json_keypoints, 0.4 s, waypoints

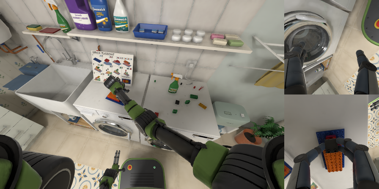R 624 174 912, -4 1 -100, -90 43 4, 25, tips 0 -22 144, 12 20 146, -12 21 146. L 202 221 511, 72 0 -69, -69 0 -72, 126, tips 0 75 145, 12 -74 147, -12 -74 147. Base. Head 0 52. Camera 108 2 1595, 62 0 -78, 0 -100 0
{"right": {"points": [628.6, 172.6, 1031.9, 644.4, 164.3, 911.1, 603.6, 183.6, 912.9], "thumb": [0.0, -22.0, 144.4], "index": [11.5, 20.0, 146.2], "middle": [-11.5, 20.6, 146.2]}, "left": {"points": [116.0, 220.7, 594.7, 151.6, 220.8, 458.8, 253.1, 220.6, 563.9], "thumb": [0.0, 75.1, 145.5], "index": [11.5, -74.1, 146.5], "middle": [-11.5, -74.1, 146.5]}, "base": [0.0, 0.0, 0.000], "head": [0.001, 0.899]}

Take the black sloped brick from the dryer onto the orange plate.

{"right": {"points": [628.7, 174.8, 1017.8, 637.8, 169.7, 897.3, 610.5, 182.6, 898.5], "thumb": [0.0, 3.2, 134.2], "index": [11.5, -2.0, 137.2], "middle": [-11.5, -1.2, 137.3]}, "left": {"points": [116.0, 220.6, 594.6, 151.6, 220.8, 458.7, 253.1, 220.6, 563.8]}, "base": [0.0, 0.1, 0.000]}
